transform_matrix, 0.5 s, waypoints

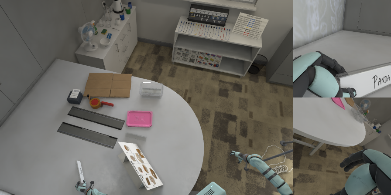R 385 -319 1191, 0 0 -100, 79 62 0, 64, tips 13 1 105, 18 77 106, 4 77 106. L 181 915 1079, 73 33 -60, 33 -94 -11, 24, tips 13 -20 104, 17 -55 105, 3 -58 105. Base. Camera -131 342 2758, 57 4 -82, 4 -100 -2
right matrix: -0.618 0.786 0.002 0.385 0.786 0.618 -0.001 -0.319 -0.002 0.001 -1.000 1.191; gripper: 0.064; thumb: 0.013 0.001 0.105; index: 0.018 0.077 0.106; middle: 0.004 0.077 0.106
left matrix: 0.595 0.332 0.732 0.181 0.118 -0.937 0.330 0.915 0.795 -0.110 -0.596 1.079; gripper: 0.024; thumb: 0.013 -0.020 0.104; index: 0.017 -0.055 0.105; middle: 0.003 -0.058 0.105
base: 0.000 0.000 0.000

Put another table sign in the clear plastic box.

right matrix: -0.618 0.786 0.002 0.385 0.786 0.618 0.000 -0.319 -0.002 0.002 -1.000 1.191; index: 0.018 0.078 0.106; middle: 0.004 0.078 0.106
left matrix: 0.604 0.071 0.794 0.188 -0.044 -0.992 0.122 0.883 0.796 -0.108 -0.596 1.079; gripper: 0.009; thumb: 0.014 -0.036 0.100; index: 0.017 -0.045 0.102; middle: 0.003 -0.052 0.103
